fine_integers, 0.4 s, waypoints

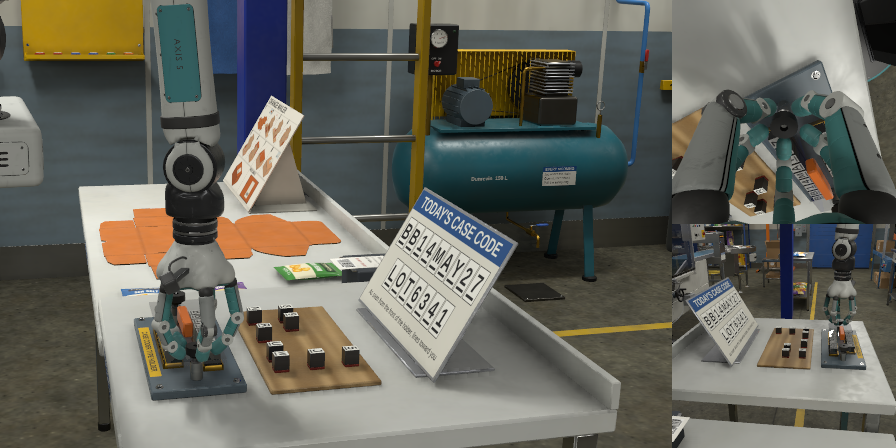R 352 -156 57, 0 0 -100, -6 100 0, 37, tips 0 -27 147, 25 -8 146, 15 22 146, -15 21 146, -25 -8 147. Base. Camera 58 -1438 563, 35 90 -25, 93 -35 2
35224,-15630,5657,961,-31389,63,3672,0,-2656,14658,2536,-840,14637,1535,2153,14631,-1536,2108,14647,-2478,-776,14662,0,0,0

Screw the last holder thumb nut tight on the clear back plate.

35154,-15627,5681,12344,-28866,60,3673,0,-2601,14685,2477,-772,14648,1535,2169,14627,-1476,2066,14577,-2515,-779,14675,-18,4,0
